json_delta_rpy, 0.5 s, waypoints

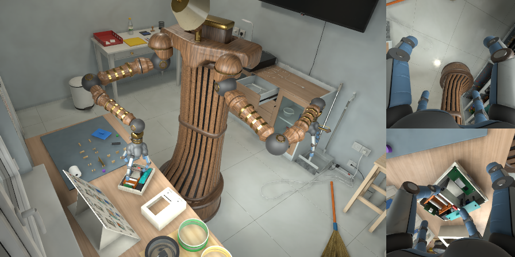R 553 -35 75, 19 6 -98, -33 94 -1, 76, tips 0 -48 179, 116 0 177, 0 47 179, -115 0 177. L -153 714 211, 0 -1 -100, 66 75 0, 195, tips 0 110 179, 110 0 179, 0 -110 179, -110 0 179. Base. Camera 1322 836 1279, -66 -42 -62, -57 82 6

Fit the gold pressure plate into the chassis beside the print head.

{"right": {"position": {"x": 0.3, "y": -2.3, "z": 19.5}, "rotation": {"roll": -0.1, "pitch": 0.0, "yaw": -0.5}, "grip": 0.40, "thumb": {"thumb_x": 0.0, "thumb_y": -1.4, "thumb_z": 0.0}, "index": {"index_x": 25.8, "index_y": 0.0, "index_z": -15.0}, "middle": {"middle_x": 0.0, "middle_y": 2.0, "middle_z": 0.0}, "ring": {"ring_x": -26.3, "ring_y": 0.0, "ring_z": -15.6}}, "left": {"position": {"x": 0.0, "y": 0.2, "z": -0.1}, "rotation": {"roll": 0.0, "pitch": 0.1, "yaw": 0.0}}, "base": {"forward": 0.1, "left": -0.1, "turn_left": 0.0}}
